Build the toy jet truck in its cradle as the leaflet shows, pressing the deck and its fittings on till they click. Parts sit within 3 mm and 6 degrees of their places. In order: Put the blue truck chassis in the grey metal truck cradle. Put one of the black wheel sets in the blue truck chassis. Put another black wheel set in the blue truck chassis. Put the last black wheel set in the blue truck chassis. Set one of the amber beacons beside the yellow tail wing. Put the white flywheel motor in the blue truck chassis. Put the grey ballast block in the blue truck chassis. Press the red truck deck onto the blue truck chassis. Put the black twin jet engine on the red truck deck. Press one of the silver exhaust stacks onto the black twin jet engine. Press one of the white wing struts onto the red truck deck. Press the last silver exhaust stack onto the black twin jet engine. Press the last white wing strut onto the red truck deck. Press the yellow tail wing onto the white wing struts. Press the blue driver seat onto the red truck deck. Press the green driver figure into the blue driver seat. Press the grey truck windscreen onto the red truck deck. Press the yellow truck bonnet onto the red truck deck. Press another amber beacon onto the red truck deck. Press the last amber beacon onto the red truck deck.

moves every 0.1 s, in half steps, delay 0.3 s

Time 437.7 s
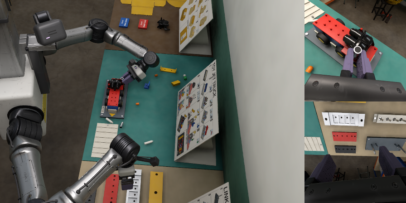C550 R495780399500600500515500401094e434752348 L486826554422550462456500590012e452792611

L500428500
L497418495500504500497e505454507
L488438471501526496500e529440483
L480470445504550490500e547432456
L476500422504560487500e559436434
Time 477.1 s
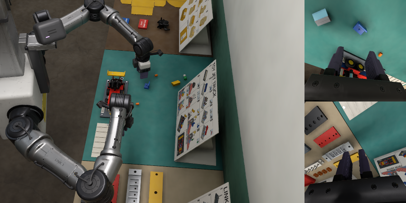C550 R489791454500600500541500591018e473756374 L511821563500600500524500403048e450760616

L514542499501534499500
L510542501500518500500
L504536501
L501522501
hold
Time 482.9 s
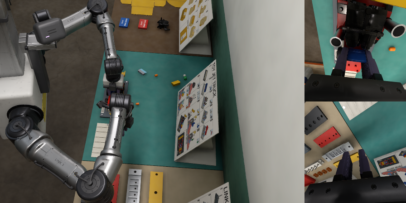C550 R489791454500600500541500591018e473756374 L476828536500600500600500493032e454761612

L500512500
L500510500
L500512500
hold
hold
L500516500
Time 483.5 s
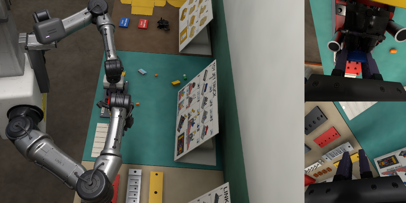C550 R489791454500600500541500591018e473756374 L476830536500600500600500493032e454762612

L500520500
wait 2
L500510500500500500510
L500502500500500500505
L500500500
L500496500
L500474500
L500450500e493466505
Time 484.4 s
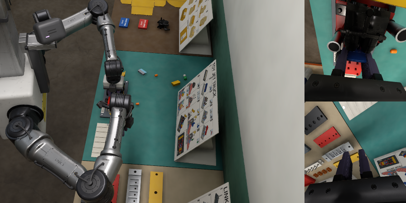C550 R489792454500600500541500591018e473756374 L476830536500600500600500493034e454762612

L504424498e493450499
L512412495e493446499
L543426485
L574454475
L587476468
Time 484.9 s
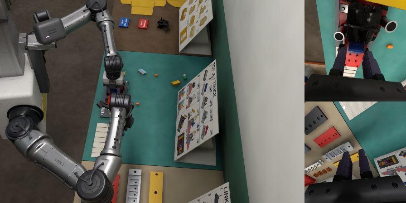C550 R489791454500600500541500591018e473756374 L476821536500600500600500493037e453757612

R501500499 L583486470
L571496475
L560502481
L546508485e519500469
L532514488
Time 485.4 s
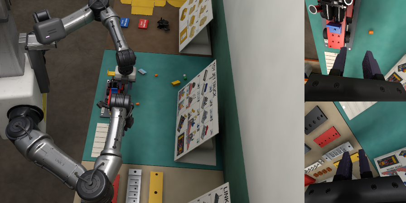C550 R489791453500600500541500591018e473756374 L493809530499600500600501493037e459751604

L517510493
L506506500
hold
hold
hold
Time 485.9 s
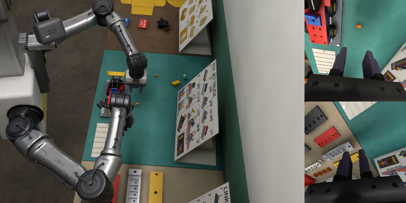C550 R489791453500600500541500591018e473756374 L503811527499600500600501493037e464752597

B501505495
B503514485
B505524473
B507534463
B508544454
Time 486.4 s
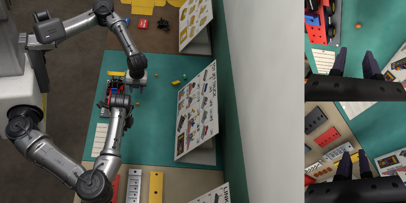C550 R489791453500600500541500591018e472756374 L504811526500600500600500492037e464752597

B508553446
B507560438
B505565433
B502569429
B498572427
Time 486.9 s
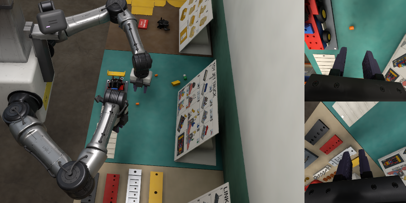C550 R483791459500600500555500584018e457756382 L509811529500600500597500477037e479752604

B495572427
B492569429
B488565432
B486559436
B486552443
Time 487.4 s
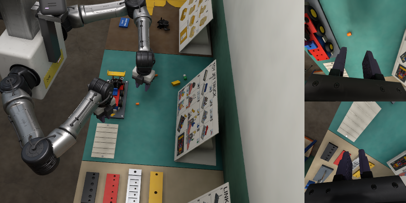C550 R469792472500600500574500567018e425756403 L512811533500600500588501453037e502752612

B486543452
B487534461
B489525471
B493515482
hold
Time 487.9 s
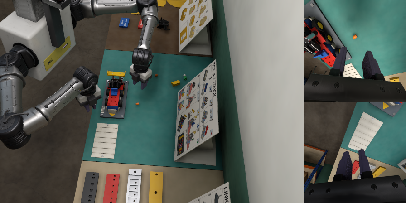C550 R455792484500600500586500552018e395756428 L508811536500600500578500437037e516752616

hold
hold
hold
hold
hold
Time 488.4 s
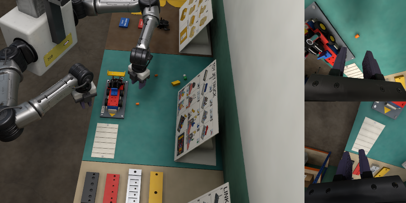C550 R450791487500600500589500547018e387756436 L506811536500600500574500433037e518752616

hold
hold
hold
hold
L503500503500498500495
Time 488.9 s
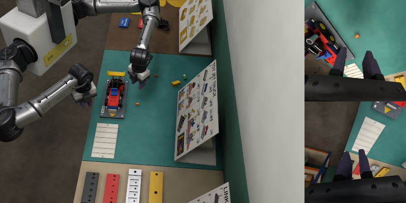C550 R450791487500600500589500547018e387756436 L506811536500600500574500433037e518752616

L518502510500490500500
L538504523500482500500
L562508536500472500500
L579510546500466500500
L594514554500462500500e505512555
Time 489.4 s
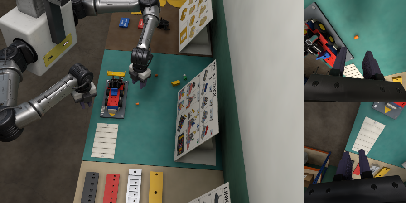C550 R449791487500600500589500547018e387756436 L508811537500600500577500436035e518753617

L603518559500462500500e502510558
L606522562499464499500e501512549
L607524563499466499500e501520544
L607528563500466500500e499518537
L606532562500466500500
